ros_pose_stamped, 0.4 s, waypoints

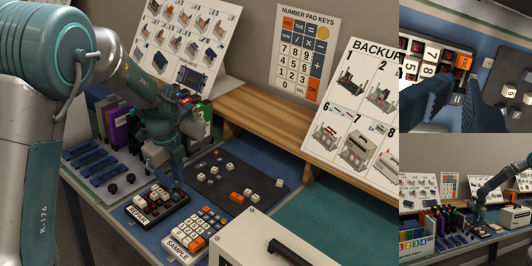R 486 263 54, 18 2 -98, 98 10 18, 14. Base. Camera 72 -344 699, 52 64 -57, 78 -63 0
pose: {position: {x: 0.4865, y: 0.2632, z: 0.0539}, orientation: {x: 0.669, y: 0.738, z: 0.067, w: 0.062}}
gripper: {position: 0.0143}
base: {forward: 0.0000, left: 0.0000, turn_left: 0.000}

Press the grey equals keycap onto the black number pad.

pose: {position: {x: 0.4849, y: 0.2637, z: 0.0479}, orientation: {x: 0.669, y: 0.738, z: 0.061, w: 0.058}}
gripper: {position: 0.0081}
base: {forward: 0.0001, left: 0.0001, turn_left: 0.000}
